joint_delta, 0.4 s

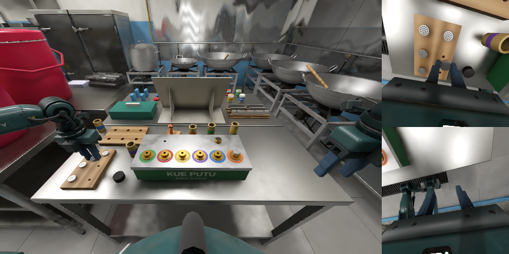R joints 109 86 -86 131 -74 106 -133, 296 -340 195, -1 0 -100, 0 -100 0, 50. L joints 111 72 -118 106 -87 80 -147, 422 377 79, 1 0 -100, 0 -100 0, 25. Torso joints 307. Base. Head 1 38. Camera 116 1 468, 79 1 -62, 1 -100 0

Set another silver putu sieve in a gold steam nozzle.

L555418539544567557616475
